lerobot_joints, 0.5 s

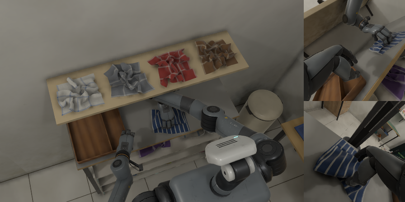R joints 63 2 -66 24 85 -93 -145, 547 -64 20, 9 0 -100, -99 8 -9, 68, tips 17 5 124, 27 89 125, 6 89 125, -16 86 121. L joints -14 46 -35 108 -34 -11 67, 470 167 78, 41 -20 -89, -81 37 -46, 26, tips 16 -26 123, 25 -68 125, 6 -68 124, -14 -68 121. Torso joints 706. Base. Camera -73 291 1501, 44 -19 -88, -34 -94 3
{"right_j1.pos": 63.0, "right_j2.pos": 1.6, "right_j3.pos": -66.4, "right_j4.pos": 24.2, "right_j5.pos": 85.5, "right_j6.pos": -93.3, "right_j7.pos": -145.0, "right_grip.pos": 70, "right_thumb_x.pos": 17.1, "right_thumb_y.pos": 4.7, "right_thumb_z.pos": 123.6, "right_index_x.pos": 27.4, "right_index_y.pos": 88.8, "right_index_z.pos": 124.9, "right_middle_x.pos": 5.6, "right_middle_y.pos": 88.7, "right_middle_z.pos": 124.6, "right_ring_x.pos": -16.1, "right_ring_y.pos": 86.4, "right_ring_z.pos": 120.7, "left_j1.pos": -14.4, "left_j2.pos": 46.0, "left_j3.pos": -35.0, "left_j4.pos": 108.4, "left_j5.pos": -33.8, "left_j6.pos": -10.7, "left_j7.pos": 66.7, "left_grip.pos": 27, "left_thumb_x.pos": 16.5, "left_thumb_y.pos": -25.8, "left_thumb_z.pos": 123.4, "left_index_x.pos": 25.4, "left_index_y.pos": -68.0, "left_index_z.pos": 124.9, "left_middle_x.pos": 5.6, "left_middle_y.pos": -68.1, "left_middle_z.pos": 124.5, "left_ring_x.pos": -14.5, "left_ring_y.pos": -68.4, "left_ring_z.pos": 121.2, "t1.pos": 705.7, "forward.pos": 0.0, "left.pos": 0.0, "turn_left.pos": 0.0}

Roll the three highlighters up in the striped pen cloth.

{"right_j1.pos": 61.1, "right_j2.pos": 10.9, "right_j3.pos": -65.7, "right_j4.pos": 42.4, "right_j5.pos": 86.2, "right_j6.pos": -96.1, "right_j7.pos": -136.2, "right_grip.pos": 55, "right_thumb_x.pos": 17.0, "right_thumb_y.pos": 11.7, "right_thumb_z.pos": 123.9, "right_index_x.pos": 27.6, "right_index_y.pos": 86.3, "right_index_z.pos": 125.5, "right_middle_x.pos": 5.6, "right_middle_y.pos": 87.3, "right_middle_z.pos": 124.6, "right_ring_x.pos": -16.1, "right_ring_y.pos": 84.2, "right_ring_z.pos": 120.7, "left_j1.pos": -13.5, "left_j2.pos": 51.2, "left_j3.pos": -35.9, "left_j4.pos": 113.4, "left_j5.pos": -30.9, "left_j6.pos": -14.0, "left_j7.pos": 68.2, "left_grip.pos": 27, "left_thumb_x.pos": 16.6, "left_thumb_y.pos": -26.3, "left_thumb_z.pos": 123.4, "left_index_x.pos": 25.3, "left_index_y.pos": -67.2, "left_index_z.pos": 124.9, "left_middle_x.pos": 5.6, "left_middle_y.pos": -68.2, "left_middle_z.pos": 124.4, "left_ring_x.pos": -14.4, "left_ring_y.pos": -68.5, "left_ring_z.pos": 121.2, "t1.pos": 680.0, "forward.pos": 0.1, "left.pos": 0.0, "turn_left.pos": 0.0}
